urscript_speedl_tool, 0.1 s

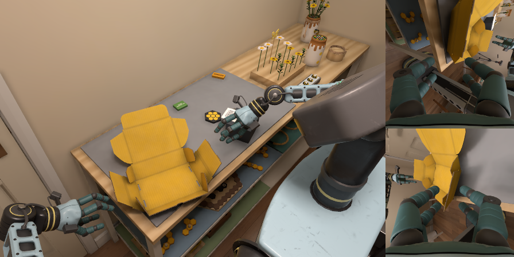R 112 681 688, -73 64 -23, 49 73 48, 36, tips 19 -26 131, 19 26 131, -19 26 131, -19 -26 131. L -264 726 409, 65 61 46, 50 -79 35, 54, tips 19 35 131, 19 -35 131, -19 -35 131, -19 35 131. Base. Camera 846, 0 69 73, 100 0 0

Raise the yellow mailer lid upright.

speedl(in_tool([0.165, 0.058, 0.032, 0.33, 0.26, -0.51]), a=5) # right
rq_move(173) # right
set_thumb([0.000, 0.000, 0.000]) # right
set_index([0.000, 0.000, 0.000]) # right
set_middle([0.000, 0.000, 0.000]) # right
set_ring([0.000, 0.000, 0.000]) # right
speedl(in_tool([-0.007, -0.065, 0.022, -0.51, 0.29, -0.27]), a=5) # left
rq_move(131) # left
set_thumb([0.000, 0.000, 0.000]) # left
set_index([0.000, 0.000, 0.000]) # left
set_middle([0.000, 0.000, 0.000]) # left
set_ring([0.000, 0.000, 0.000]) # left
set_base([0.000, 0.000, 0.00])
